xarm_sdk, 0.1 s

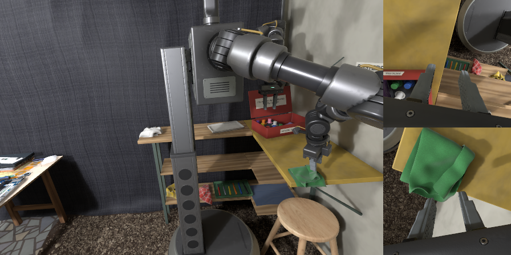R 413 -224 90, 25 21 -95, 77 55 32, 35. L 349 98 246, 0 0 -100, -100 3 0, 36. Base. Camera -72 -891 548, 0 93 -36, 100 -4 -8
right.set_servo_cartesian([412.7, -224.1, 89.5, 161.2, -1.3, 126.3])
right.set_gripper_position(271)
left.set_servo_cartesian([349.4, 98.1, 246.3, -179.8, 0.0, -91.9])
left.set_gripper_position(280)
base.move(0.0, 0.0, 0.0)

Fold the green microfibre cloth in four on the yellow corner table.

right.set_servo_cartesian([413.1, -221.5, 88.6, 165.5, -1.8, 118.2])
left.set_servo_cartesian([349.3, 98.1, 246.3, -179.8, 0.0, -91.9])
base.move(-0.1, 0.0, 0.0)
